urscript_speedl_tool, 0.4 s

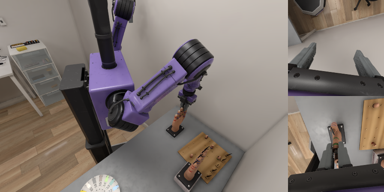R 257 611 581, 0 100 0, 66 0 -76, 15. L -104 219 1081, 0 100 0, -28 0 96, 94. Base. Camera 816, 1 66 75, 100 -1 0

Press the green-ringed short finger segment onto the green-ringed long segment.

speedl(in_tool([-0.002, 0.001, 0.014, 0.00, 0.00, 0.00]), a=5) # right
rq_move(255) # right
speedl(in_tool([0.000, 0.000, 0.000, 0.00, 0.00, 0.00]), a=5) # left
rq_move(0) # left
set_base([0.000, 0.000, 0.000])
